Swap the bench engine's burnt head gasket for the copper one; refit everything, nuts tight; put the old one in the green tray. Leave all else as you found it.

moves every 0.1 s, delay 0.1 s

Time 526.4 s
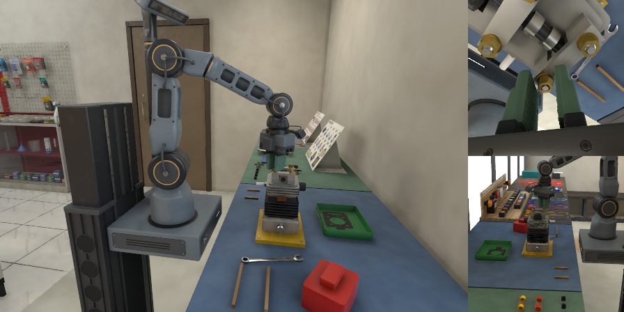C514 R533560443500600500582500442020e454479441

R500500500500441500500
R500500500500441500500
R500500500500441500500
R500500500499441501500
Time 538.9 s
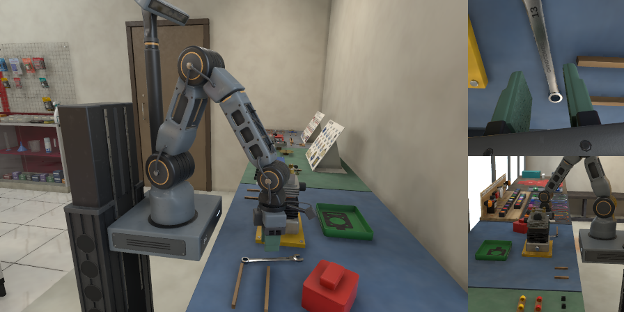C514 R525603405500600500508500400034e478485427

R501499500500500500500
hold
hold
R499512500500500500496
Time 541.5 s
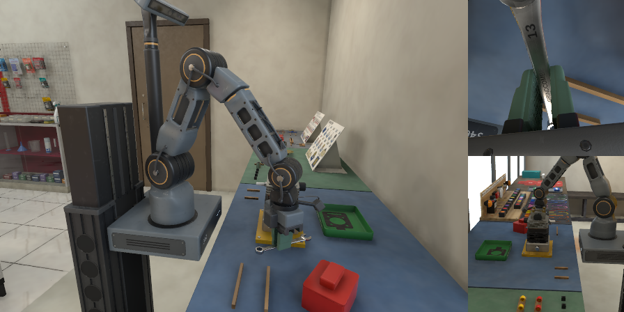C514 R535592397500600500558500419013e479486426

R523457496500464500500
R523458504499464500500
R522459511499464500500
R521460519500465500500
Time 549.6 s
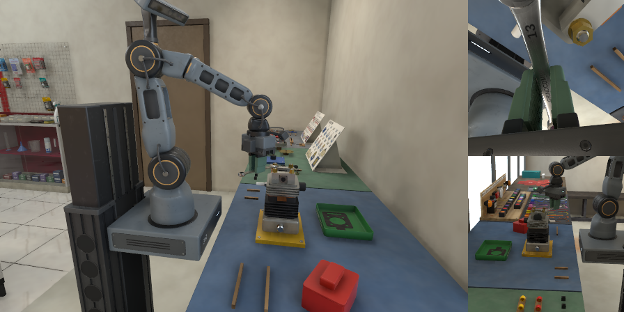C514 R519561442500600500565500424013e440480441

R501500502
R502500504500501500500
R499500506500506500500
R495500508500512500500
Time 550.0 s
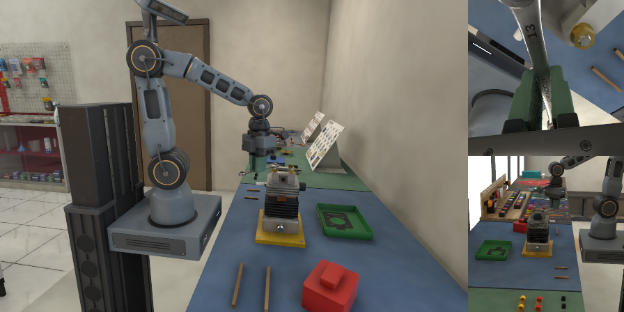C514 R519561443500600500562500422013e440480440

R494500510500516500500
R494500510500516500500
R495500511500516500500
R495500511501517500500
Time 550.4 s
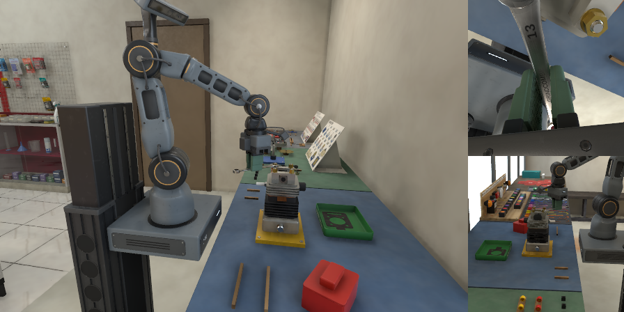C514 R516561447500600500543500410013e438480439

R496500512501517499500
R496500512500517499500
R497499513500517500500
R498499513501517500500
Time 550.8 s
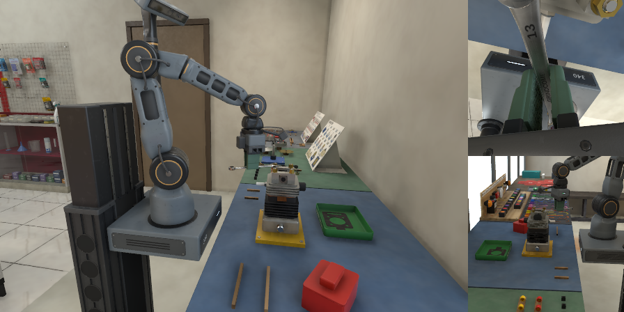C514 R514561452500600499521499402013e437481438

R499500513501517499500
R500500513501517499500
R500499513501517500500
R501499514501518500500
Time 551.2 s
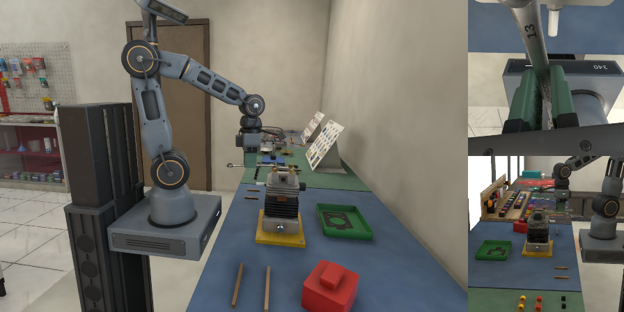C514 R514561457499600499496499400013e437480437

R502499514501518499500
R503499513501517499500
R502499509501511499500
R502499505
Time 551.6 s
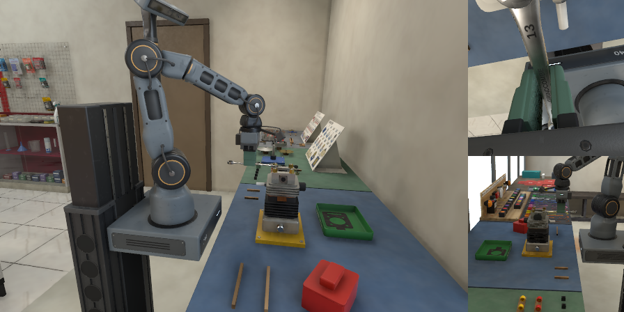C514 R514562460499600499479499402013e439480437

hold
hold
R501499499501499499500
R498499496501496499500
R492499495500496499500
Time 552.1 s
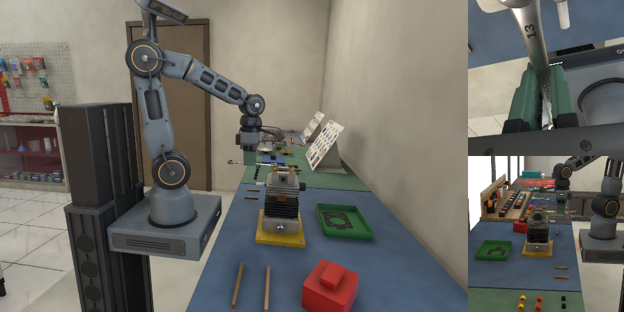C514 R514561460500600500482500402013e438480437

R486498496
R489490498
R496483496500499501500
R500487481500489501500
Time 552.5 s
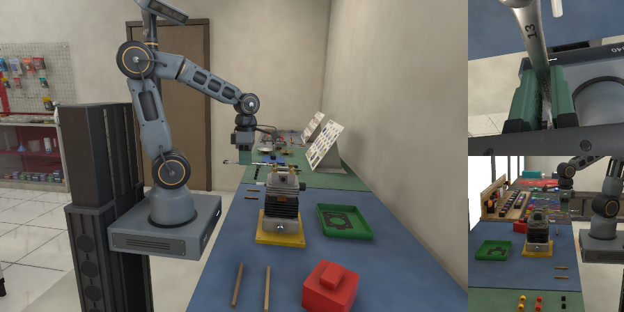C514 R510558459500600500484500401013e432482435

R500495465500480500500
R499499456500475500500
R499500455499474501500
R500500455499474501500
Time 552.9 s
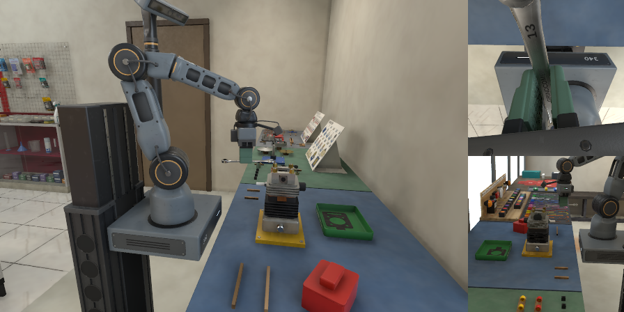C514 R510556444500600501513501401013e428483440

R500501458499476500500
R499509473499485500500
R500517490499494500500
R501514499
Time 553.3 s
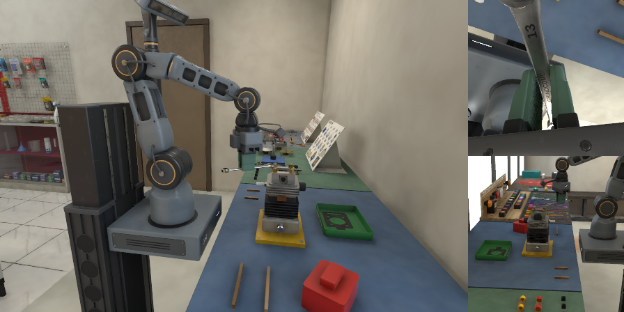C514 R509559430500600500539500408013e431482444

hold
R499500500
hold
hold
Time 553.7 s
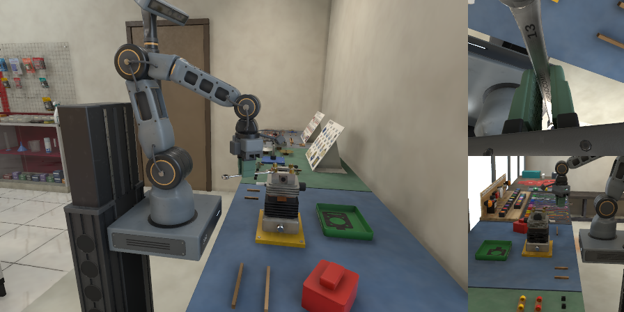C514 R510561430500600500540500408013e431482444

R502500502
R504500504
R506500503500498500500
R505500501501497500500
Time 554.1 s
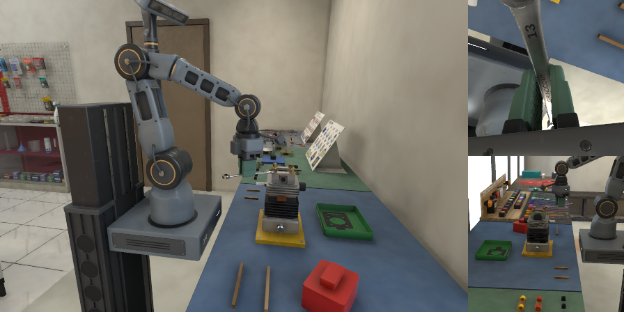C514 R511561431500600500540500408013e432481444

R503500504501501500500
R501499506500505500500
R501499504
R503500501500498500500
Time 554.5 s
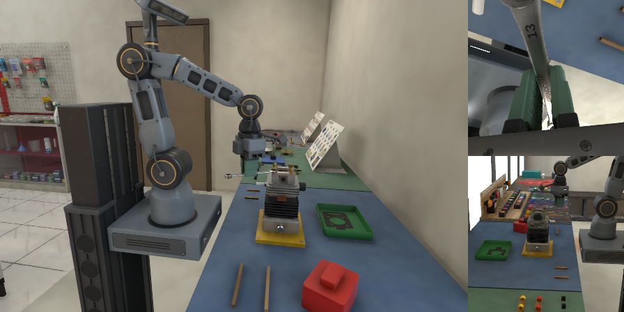C514 R512561433500600500537500407013e433481443

R503500500
hold
hold
hold
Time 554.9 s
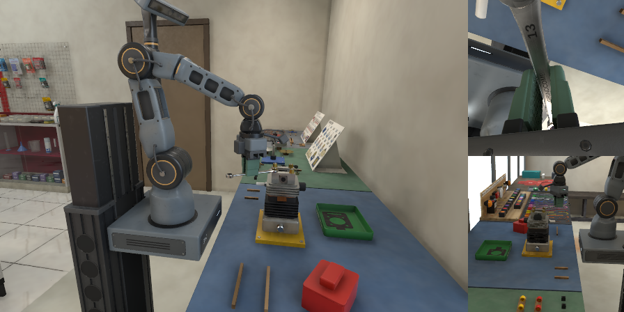C514 R513561433500600500539500408013e434481443

R502500501
R503500503500501500500
R501500506500506500500
R497499509500512500500
R497499511500515499500
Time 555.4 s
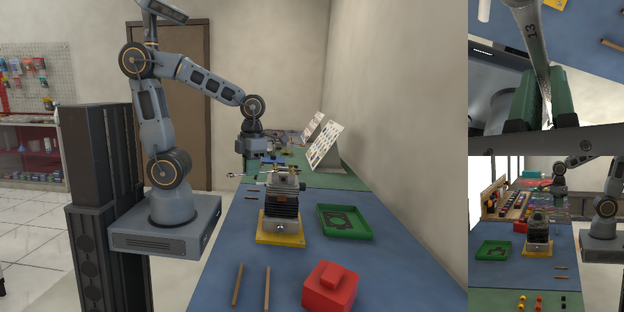C514 R513561435500600500534500406013e434481442

R497499512501516499500
R498499512501516499500
R499499512501516499500
R500499512501516499500
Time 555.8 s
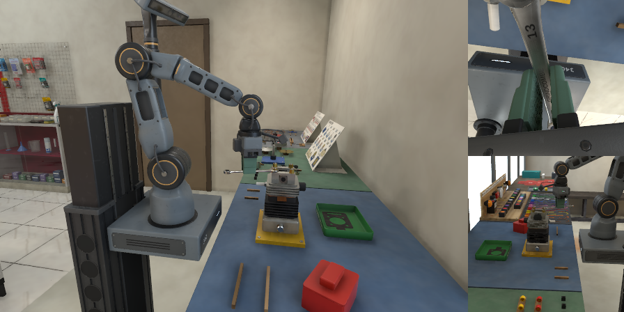C514 R511561439499600500511500401013e432481441

R500499513501516499500
R501499513500516499500
R502499513500516499500
R503499513501516499500
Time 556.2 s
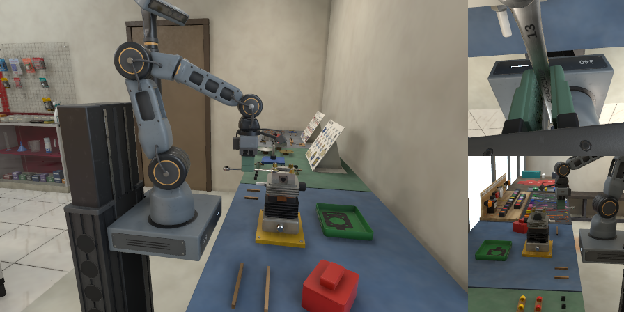C514 R511561445499600499486499401013e433481439

R503499513501516499500
R504499513501516499500
R505499513501516499500
R506499513501517498500
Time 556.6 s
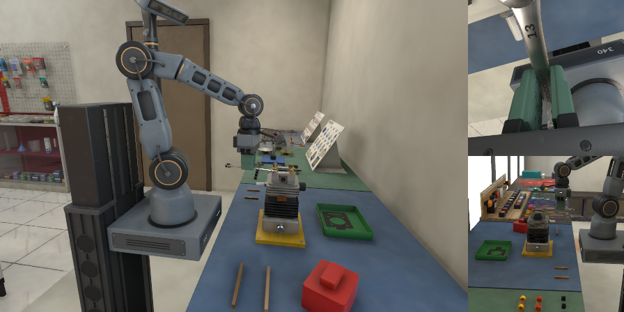C514 R512561449499600500464499407013e435481438

R506499512501516498500
R505499508501510499500
hold
R503499503500502499500
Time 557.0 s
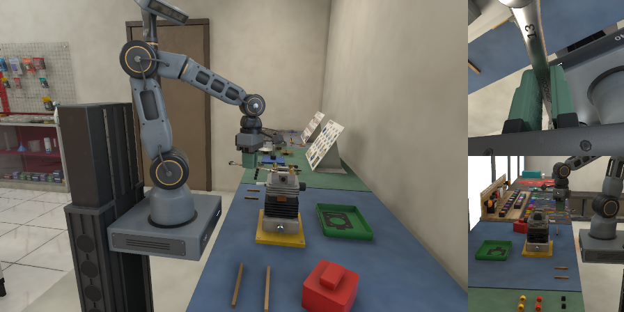C514 R513561452499600500452499412013e436481438

hold
hold
R500499500501498499500
R498499498501496499500
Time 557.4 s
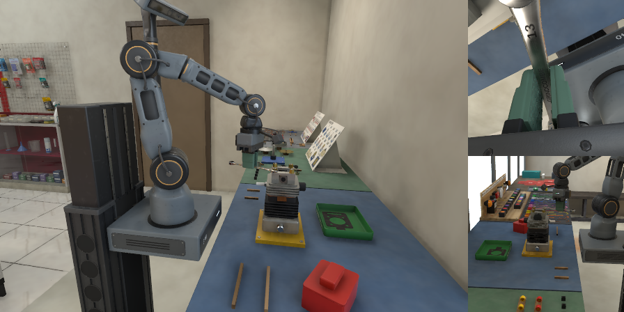C514 R513561452499600500452499412013e436481438

R491499498500496499500
R486498501
R489490501
R498483502500502500500
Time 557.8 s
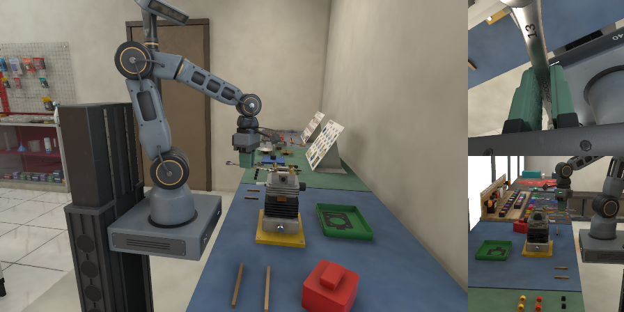C514 R510560452500600500455500411013e430482437

R515487511500513500500
R530495521500526500500
R538500527500532500500
R538500528501533499500
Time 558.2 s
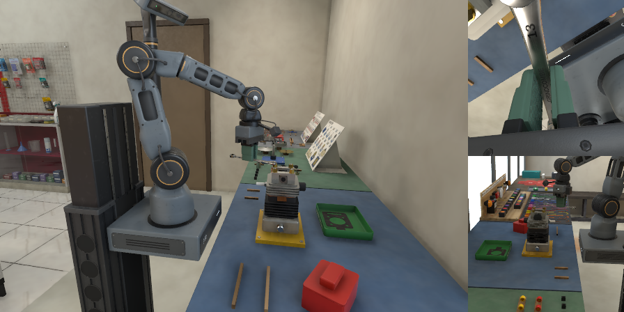C514 R518556458500600500434499425013e442480438

R538500527501533499500
R538500527500533499500
R538500527500533499500
R537500527500533499500
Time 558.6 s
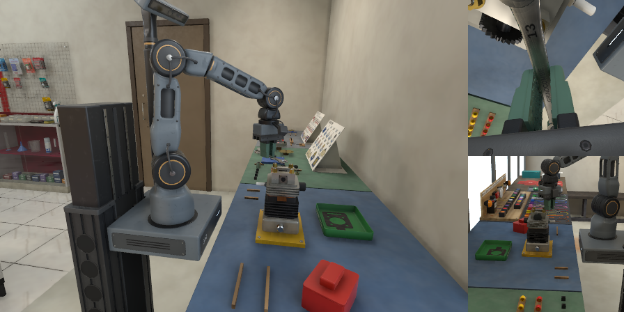C514 R534556470500600500407499464013e460480444

R538500526501533499500
R536501525501531499500
R522509516500520499500
R508517505
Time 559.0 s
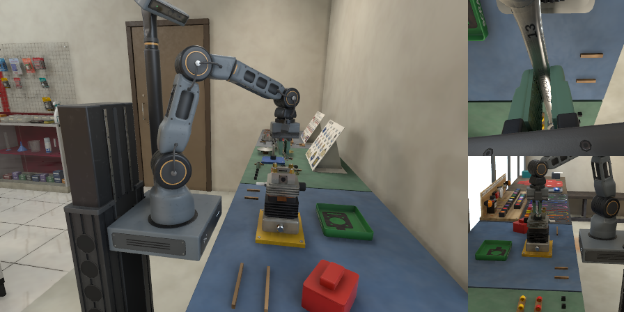C514 R549557480500600500400500509013e474483450

R500513500
R500504499
hold
hold
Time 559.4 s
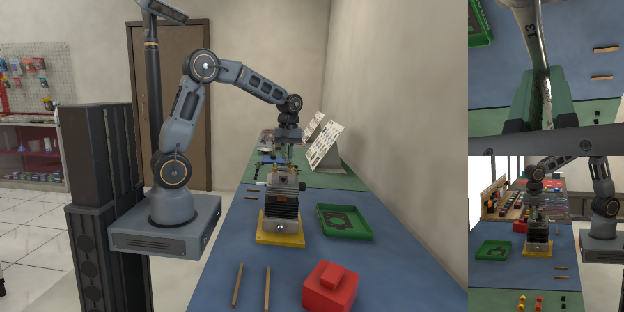C514 R549561481500600500401500512013e475483451

R499500497
R499500494
R498500494500498501500
R498500495500497501500
